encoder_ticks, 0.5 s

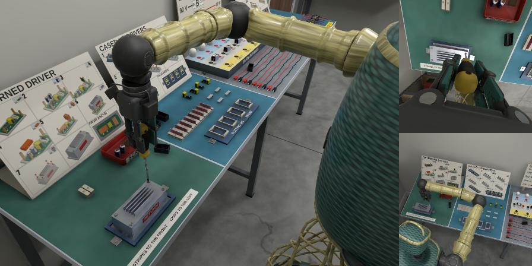R joints 90 13 97 104 -89 -97 -80, 613 177 210, 0 0 -100, -16 -99 0, 31. Torso joints 636. Base. Camera 197 647 726, 37 -69 -62, -87 -49 3
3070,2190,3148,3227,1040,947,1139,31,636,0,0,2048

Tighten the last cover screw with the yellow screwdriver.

3071,2194,3144,3226,1042,956,1814,25,635,0,0,2048
